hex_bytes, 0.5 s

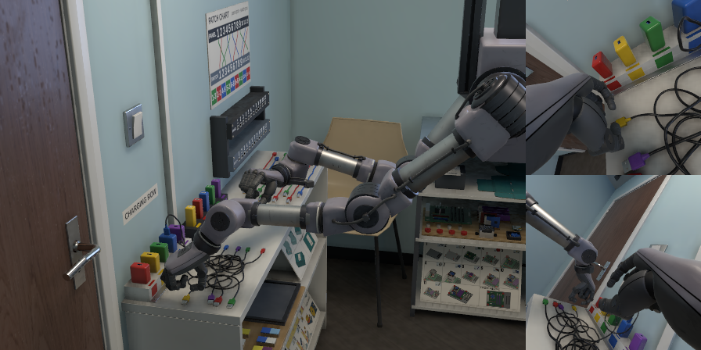R -50 630 1531, -48 59 -65, -41 -80 -43, 7, tips 21 28 125, 22 66 125, 5 34 76, -11 32 67, -26 33 61. L -204 761 1320, -1 100 1, 100 1 -2, 12, tips 16 -27 108, 22 -64 109, 5 -44 74, -11 -40 66, -27 -37 60. Base. Camera 785, -1 34 94, 100 3 0

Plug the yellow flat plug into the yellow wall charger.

800800800800800800EDE8008008008008008008008008008008008008008008007DB7C480C83B803882DCC800800800800800800800800800800800800800800800800800800
